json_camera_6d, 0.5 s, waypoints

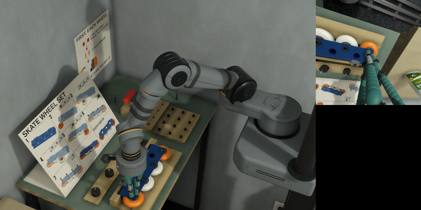R -88 307 1530, -1 75 66, 55 55 -63, 7. Base. Camera 1304, 1 -75 -66
{"arm": {"position": [-0.088, 0.307, 1.530], "rotation": [0.837, -0.356, 0.416, 0.548, 0.551, -0.630], "gripper": 0.007}, "base": [0.000, 0.000, 0.000]}

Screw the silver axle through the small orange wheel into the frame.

{"arm": {"position": [-0.088, 0.308, 1.530], "rotation": [0.821, -0.372, 0.434, 0.572, 0.541, -0.617], "gripper": 0.017}, "base": [0.000, 0.000, 0.000]}
